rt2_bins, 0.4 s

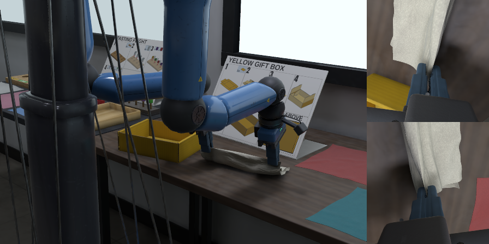R 431 -210 56, 29 7 -96, 93 22 30, 2. L 382 -6 57, 29 6 -95, -93 -22 -30, 8. Base. Camera -687 -894 553, 70 65 -29, 68 -73 1

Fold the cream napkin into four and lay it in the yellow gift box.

0 102 122 107 133 106 128 255 103 122 107 133 106 128 244 128 128 128
